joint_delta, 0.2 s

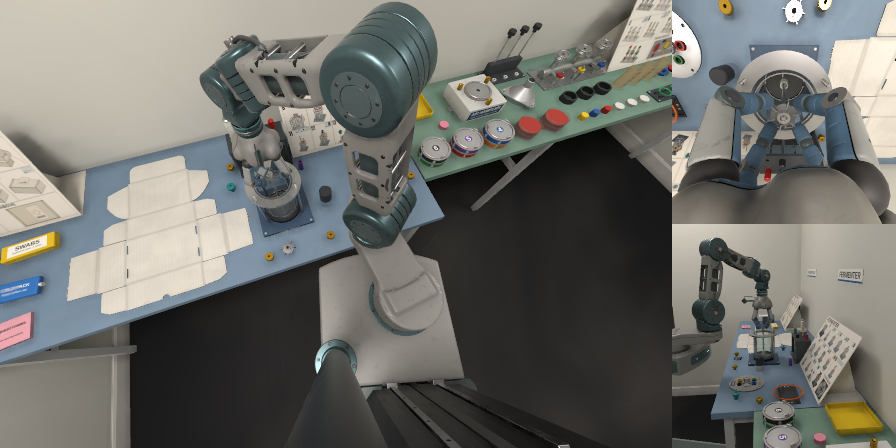R joints -21 -33 3 118 0 60 -6, 398 314 204, 0 0 -100, 49 87 0, 44, tips 0 -32 157, 30 0 157, 0 31 158, -27 0 156. Torso joints 588. Base. Camera -1 159 757, 40 -2 -92, -6 -100 0

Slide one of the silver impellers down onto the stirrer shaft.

R503497523527500449501485t500504498i500500500m500493497r500500500
